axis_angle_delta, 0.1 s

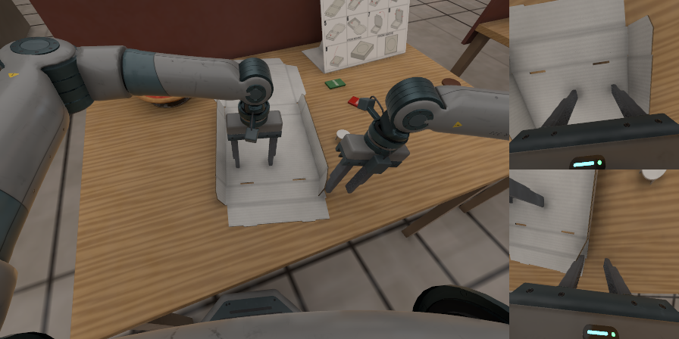R 408 -253 41, 0 17 -98, -1 -98 -17, 48. L 530 -46 15, 0 0 -100, 1 100 0, 83. Base. Head -6 54. Camera 124 -8 547, 58 -6 -81, -10 -100 0

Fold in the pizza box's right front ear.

right position: 1.5 2.2 0.1; rotation: 0.99 0.12 -0.01 2.4; gripper: 4.8
left position: 0.0 0.0 -1.2; rotation: 0.61 0.76 -0.21 0.2; gripper: 8.4
base: 0.0 0.0 0.0
